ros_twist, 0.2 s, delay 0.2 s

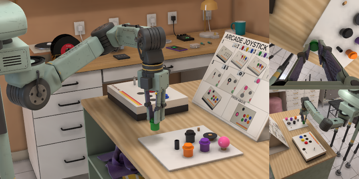R 557 -264 86, 0 0 -100, 47 -89 0, 23. Base. Camera -41 -1439 602, 39 87 -31, 90 -43 -5

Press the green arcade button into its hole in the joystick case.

twist: {linear: {x: 0.064, y: 0.196, z: 0.051}, angular: {x: -0.01, y: 0.03, z: -0.23}}
gripper: {position: 0.000}
cmd_vel: {linear: {x: 0.000, y: 0.000}, angular: {z: 0.00}}
